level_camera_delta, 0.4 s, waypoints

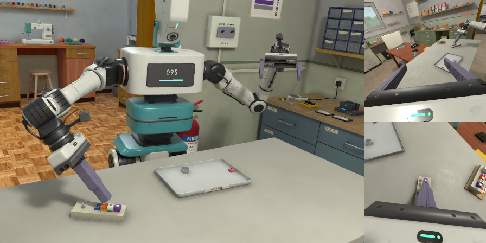R -163 459 775, 60 80 -3, -5 1 -100, 0. L 391 211 1318, -22 30 -93, -97 6 25, 128. Base. Camera 518, 2 30 95, 100 -7 0

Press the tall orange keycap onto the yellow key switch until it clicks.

R500507501500500500501 L500500500 B500500500
